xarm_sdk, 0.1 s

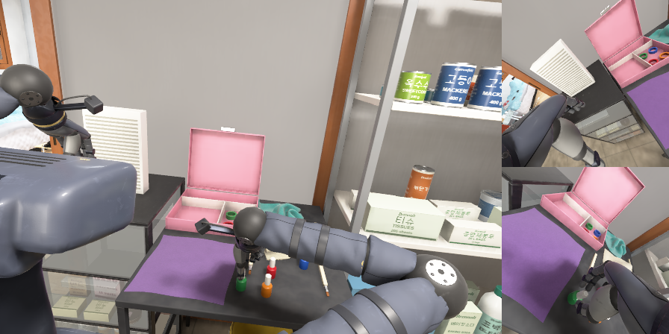R 426 -250 62, 0 0 -100, 99 -14 0, 24, tips 15 28 124, 23 66 125, 6 67 125, -10 40 66, -21 39 59. L 483 147 287, 0 0 -100, -100 0 0, 96, tips 15 12 123, 21 -106 124, 4 -106 125, -13 -107 122, -28 -104 102. Base. Camera -154 -187 545, 94 -10 -33, -7 -99 9
right.set_servo_cartesian([426.5, -249.6, 61.6, -179.9, 0.2, 82.1])
right.set_gripper_position(210)
right.move_thumb(15.3, 28.0, 123.8)
right.move_index(23.5, 66.2, 125.1)
right.move_middle(5.9, 67.2, 124.9)
right.move_ring(-10.0, 40.2, 65.7)
right.move_little(-21.5, 39.2, 59.1)
left.set_servo_cartesian([482.5, 146.8, 287.3, 179.9, 0.0, -90.0])
left.set_gripper_position(850)
left.move_thumb(15.1, 12.0, 123.1)
left.move_index(21.1, -105.7, 124.2)
left.move_middle(4.0, -106.2, 125.3)
left.move_ring(-12.5, -106.9, 121.5)
left.move_little(-28.1, -104.4, 102.2)
base.move(0.0, 0.0, 0.0)

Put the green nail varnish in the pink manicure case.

right.set_servo_cartesian([426.4, -250.3, 56.6, -179.9, 0.2, 82.1])
right.set_gripper_position(216)
right.move_thumb(15.3, 25.0, 123.8)
right.move_index(23.5, 68.2, 125.1)
right.move_middle(5.9, 68.2, 124.9)
right.move_ring(-10.0, 40.2, 66.7)
right.move_little(-21.4, 39.1, 60.1)
left.set_servo_cartesian([482.2, 146.8, 287.4, 179.9, 0.0, -90.0])
